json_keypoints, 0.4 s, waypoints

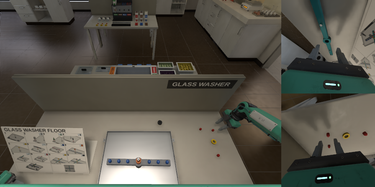R 552 -531 71, 0 34 -94, -100 -1 0, 39. L 187 596 73, -20 -46 -87, 91 -42 0, 58. Base. Head 0 48. Camera 133 2 867, 67 0 -75, 0 -100 0
{"right": {"points": [552.7, -571.1, 184.1, 581.9, -530.6, 71.0, 522.9, -531.0, 71.1]}, "left": {"points": [211.5, 650.9, 176.8, 222.4, 579.8, 73.1, 151.3, 612.3, 72.8]}, "base": [0.0, 0.0, 0.000], "head": [0.001, 0.838]}

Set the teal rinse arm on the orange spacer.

{"right": {"points": [552.6, -571.8, 183.7, 581.8, -531.0, 70.7, 522.7, -531.4, 70.8]}, "left": {"points": [209.8, 655.4, 170.3, 221.5, 584.7, 66.4, 150.1, 616.6, 66.0]}}
